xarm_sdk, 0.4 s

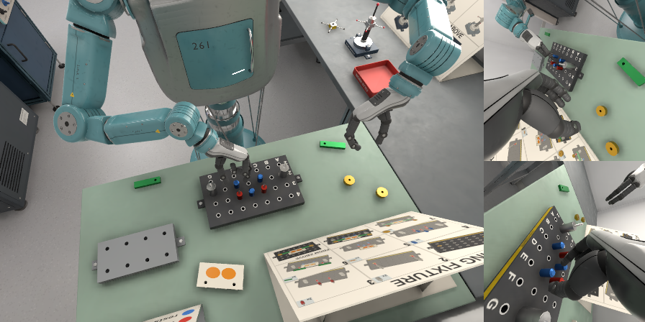R 433 -37 65, 42 -7 -91, 17 99 0, 23, tips 15 21 124, 15 73 125, 7 44 66. L 470 297 161, 42 6 -91, 15 98 13, 38, tips 15 -20 125, 23 -74 125, 6 -73 125. Base. Camera 759 -77 719, -50 9 -86, 25 97 -4
right.set_servo_cartesian([432.9, -37.2, 65.3, 179.9, 25.1, 170.3])
right.set_gripper_position(202)
right.move_thumb(14.9, 20.5, 124.2)
right.move_index(14.7, 72.9, 125.5)
right.move_middle(6.7, 43.9, 66.5)
left.set_servo_cartesian([470.2, 296.9, 161.3, 171.7, 23.6, 167.9])
left.set_gripper_position(341)
left.move_thumb(15.3, -20.1, 124.5)
left.move_index(23.5, -73.8, 125.1)
left.move_middle(6.1, -73.3, 125.4)
base.move(0.0, 0.0, 0.0)

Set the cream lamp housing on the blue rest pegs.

right.set_servo_cartesian([454.1, -45.7, 111.1, 174.6, 23.4, 160.7])
right.set_gripper_position(390)
right.move_thumb(14.9, 6.2, 124.2)
right.move_index(14.8, 87.0, 125.4)
right.move_middle(6.2, 43.3, 73.2)
left.set_servo_cartesian([470.2, 296.7, 161.3, 171.7, 23.6, 168.0])
left.set_gripper_position(342)
left.move_thumb(15.3, -20.3, 124.5)
left.move_index(23.4, -73.7, 125.1)
left.move_middle(6.0, -74.1, 125.0)
